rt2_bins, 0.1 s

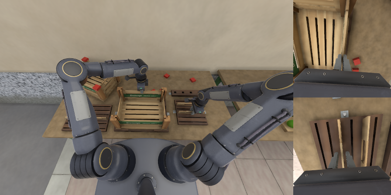R 394 -341 37, -1 0 -100, 100 -1 -1, 24. L 504 40 141, 0 0 -100, 100 0 0, 5. Base. Camera 45 -1 746, 56 1 -83, 1 -100 0

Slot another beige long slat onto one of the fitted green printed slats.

0 128 128 127 128 128 128 255 128 128 128 128 128 128 200 128 128 128
